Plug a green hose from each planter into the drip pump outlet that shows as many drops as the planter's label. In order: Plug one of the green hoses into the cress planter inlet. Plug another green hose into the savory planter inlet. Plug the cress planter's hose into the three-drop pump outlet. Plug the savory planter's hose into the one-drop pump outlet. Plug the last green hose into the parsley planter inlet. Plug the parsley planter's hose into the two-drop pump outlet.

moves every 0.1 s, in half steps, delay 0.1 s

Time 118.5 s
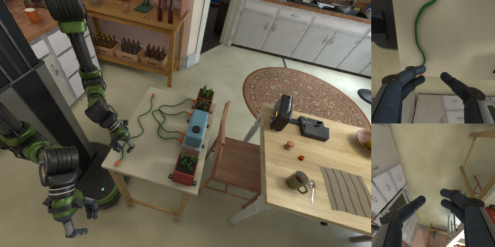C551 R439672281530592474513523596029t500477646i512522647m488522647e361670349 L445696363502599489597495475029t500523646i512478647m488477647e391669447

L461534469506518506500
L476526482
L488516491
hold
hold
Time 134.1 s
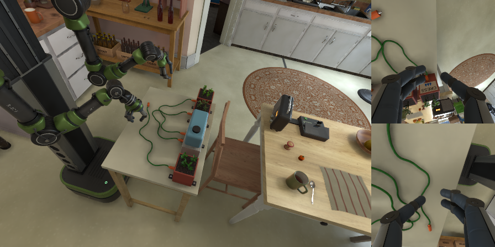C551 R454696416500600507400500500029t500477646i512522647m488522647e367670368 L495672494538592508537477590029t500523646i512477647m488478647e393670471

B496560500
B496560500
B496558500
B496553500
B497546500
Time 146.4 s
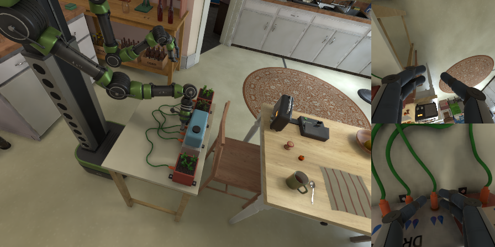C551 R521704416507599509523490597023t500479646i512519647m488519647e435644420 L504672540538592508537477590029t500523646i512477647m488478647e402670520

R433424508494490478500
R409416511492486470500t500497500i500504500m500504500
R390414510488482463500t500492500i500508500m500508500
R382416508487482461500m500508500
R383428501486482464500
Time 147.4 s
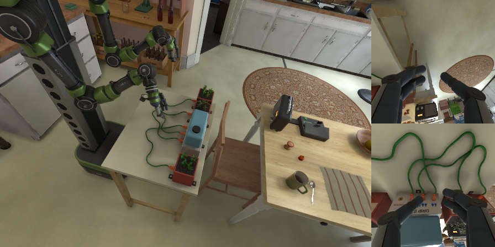C551 R490681417540591502505496600038t500472646i512527647m488527647e393667418 L503672540538592508537477590029t500523646i512477647m488478647e402670520

hold
hold
hold
hold
hold
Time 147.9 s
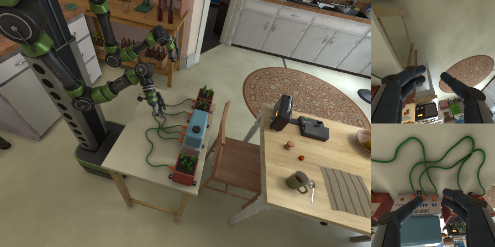C551 R488681417541591501505496600038t500472646i512527647m488527647e390668417 L504672540538592508537477590029t500523646i512477647m488478647e402670520

hold
hold
hold
hold
hold
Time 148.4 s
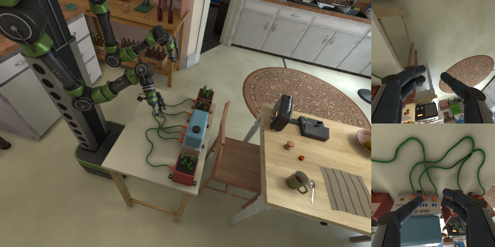C551 R488681417541591501505496600038t500472646i512527647m488527647e390668417 L503672540538592508537477590029t500523646i512477647m488478647e402670520

done
